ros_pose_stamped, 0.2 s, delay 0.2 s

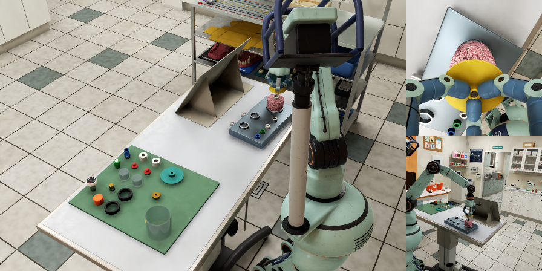R 422 -271 144, -1 -1 -100, -99 -17 1, 10, tips 0 -14 132, 12 6 132, -11 6 132. Base. Camera -574 1036 1225, 58 -50 -64, -66 -75 0
pose: {position: {x: 0.4218, y: -0.2711, z: 0.1439}, orientation: {x: 0.764, y: -0.645, z: -0.002, w: 0.005}}
gripper: {position: 0.0103}
thumb: {thumb_x: 0.0000, thumb_y: -0.0137, thumb_z: 0.1320}
index: {index_x: 0.0118, index_y: 0.0065, index_z: 0.1317}
middle: {middle_x: -0.0109, middle_y: 0.0056, middle_z: 0.1320}
base: {forward: 0.0000, left: 0.0000, turn_left: 0.000}

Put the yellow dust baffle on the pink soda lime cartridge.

pose: {position: {x: 0.4215, y: -0.2711, z: 0.1146}, orientation: {x: 0.764, y: -0.645, z: -0.002, w: 0.005}}
gripper: {position: 0.0000}
thumb: {thumb_x: 0.0000, thumb_y: -0.0093, thumb_z: 0.1292}
index: {index_x: 0.0044, index_y: 0.0024, index_z: 0.1264}
middle: {middle_x: -0.0036, middle_y: 0.0026, middle_z: 0.1274}
base: {forward: 0.0000, left: 0.0001, turn_left: 0.000}
